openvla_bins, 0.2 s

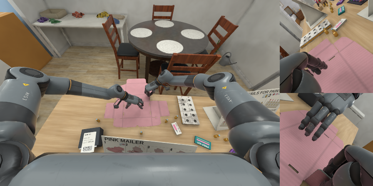R 83 14 805, -1 58 81, -99 11 -8, 0, tips 17 40 123, 24 54 125, 6 53 124, -13 51 121. L -44 109 724, 1 58 81, -100 5 -3, 96, tips 17 13 122, 29 -106 123, 6 -107 125, -18 -107 121. Base. Head 0 54. Camera 718, 0 -58 -81

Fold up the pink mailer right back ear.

121 117 136 128 128 128 0 128 128 128 128 128 128 128 128 128 128 128 128 128 128 128 128 128 128 255 128 128 128 128 128 128 128 128 128 128 128 128 128 128 128 128 128
